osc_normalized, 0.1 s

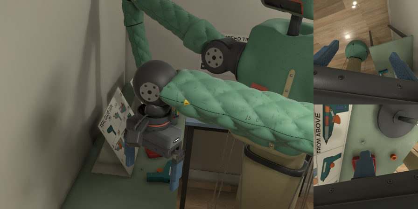R 1 -636 929, 0 6 -100, -89 46 3, 0. L 797 -26 1415, 0 0 -100, 0 -100 0, 110. Base. Camera 1273 329 1888, -71 -53 -46, -62 79 5

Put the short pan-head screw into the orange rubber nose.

[0.016, -0.005, -0.004, -0.006, -0.007, -0.002, 0.99, 0.000, 0.000, 0.000, 0.000, 0.000, 0.000, -1.00, 0.000, 0.000, 0.000]
